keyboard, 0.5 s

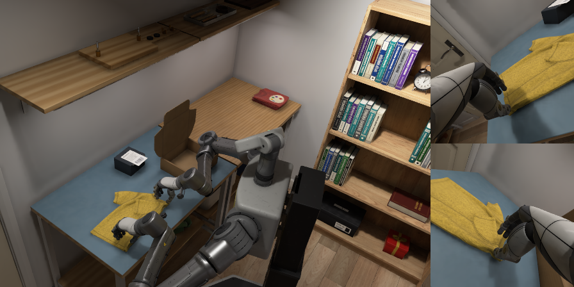R -108 1310 1276, -14 99 7, -88 -16 45, 33, tips 15 26 134, 25 75 135, 6 75 135, -12 76 131. L -230 1311 1042, -14 99 8, 88 16 -46, 33, tips 15 -26 134, 25 -76 135, 7 -76 135, -11 -76 131. Base. Camera 2161, 6 60 80, 99 -10 0

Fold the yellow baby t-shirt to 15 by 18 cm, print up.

R> a24 r37 w12 k2 l4 z3 thumb 0 -1 0 index 0 1 0 middle 0 2 0 ring 0 1 0 L> a24 r37 w13 k2 l4 z2 index 0 -1 0 middle 0 -1 0 ring 0 -1 0
